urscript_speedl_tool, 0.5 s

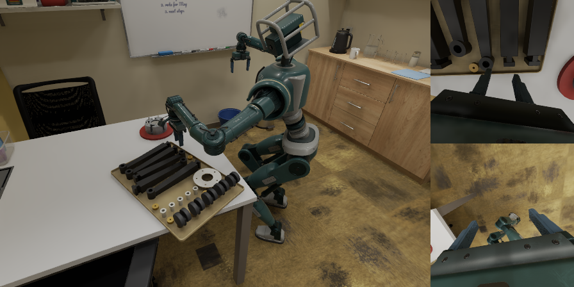R 167 502 1656, -1 100 0, 92 0 40, 110. L -187 657 998, 0 100 0, -51 0 86, 46. Base. Camera 733, 0 56 83, 100 1 0

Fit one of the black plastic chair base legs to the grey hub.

speedl(in_tool([0.000, 0.000, 0.000, 0.00, 0.00, 0.00]), a=5) # right
rq_move(0) # right
speedl(in_tool([0.000, 0.000, 0.000, 0.00, 0.00, 0.00]), a=5) # left
rq_move(149) # left
set_base([0.234, -0.096, 0.359])
